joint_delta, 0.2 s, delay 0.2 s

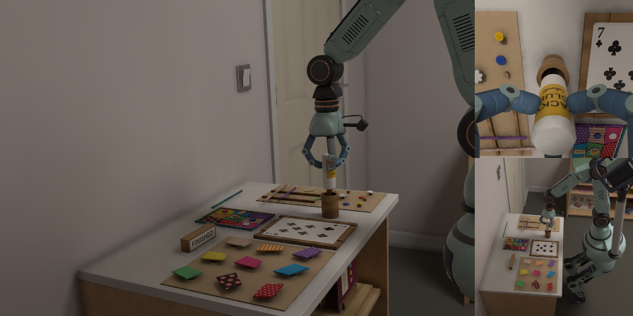R joints 8 -1 127 2 44 -61, 324 -44 928, 0 0 -100, 61 79 0, 27, tips 0 -22 131, 19 10 132, -19 10 132. Torso joints 194. Base. Camera 51 1199 1253, 38 -90 -22, -93 -37 -7

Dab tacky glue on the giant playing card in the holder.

R452453490487557557485t500504498i493497497m505498498 B500500500
